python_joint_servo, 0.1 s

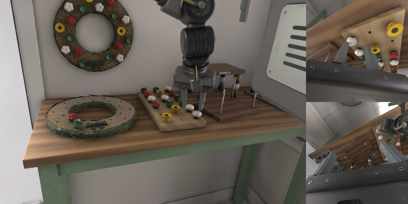R joints 144 -5 -131 104 -33 43 -159, 457 -15 334, 0 0 -100, 0 100 0, 110. L joints 93 25 -113 117 -60 -25 153, 501 134 75, 31 -14 -94, 41 91 0, 41. Torso joints 742. Camera -120 323 328, 92 -10 -37, -8 -100 5
right.servo_j([2.520, -0.084, -2.292, 1.811, -0.569, 0.752, -2.780])
right.gripper.move(0.110)
left.servo_j([1.619, 0.435, -1.974, 2.037, -1.048, -0.443, 2.671])
left.gripper.move(0.041)
torso.move(0.742)

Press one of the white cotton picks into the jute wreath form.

right.servo_j([2.520, -0.085, -2.290, 1.809, -0.569, 0.753, -2.779])
left.servo_j([1.613, 0.388, -1.962, 2.016, -1.062, -0.440, 2.692])
